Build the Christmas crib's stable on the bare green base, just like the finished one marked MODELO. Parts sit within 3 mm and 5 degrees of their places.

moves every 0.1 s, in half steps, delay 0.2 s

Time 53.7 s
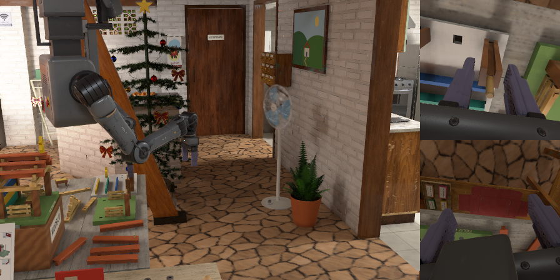C515 R472663745500600500547500412094e420627673 L383703816500600500518500402039e337576825

hold
hold
hold
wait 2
L500484500
L500466500500498500500
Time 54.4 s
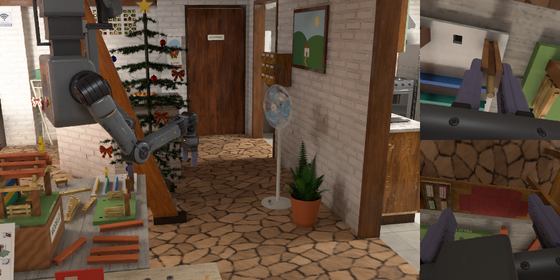C515 R472663745500600500547500412094e420627673 L383703816500600500518500402023e337576825

L499450498500492500500
L495440494500486500500
L488440484500476500500
L482448476500468500500
L473460468498464501500
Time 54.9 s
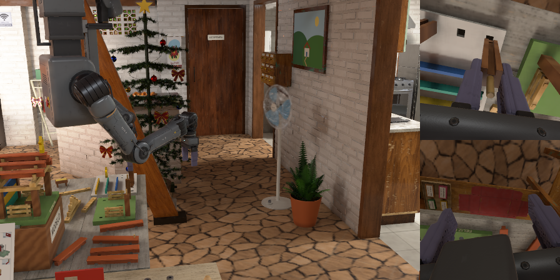C515 R472663745500600500547500412094e420627673 L383693815500600500523500403023e331571825

L467470460498464501500
L465480454500466500500
L465490451500466500500
L467494450500464500500
L468496449500464500500
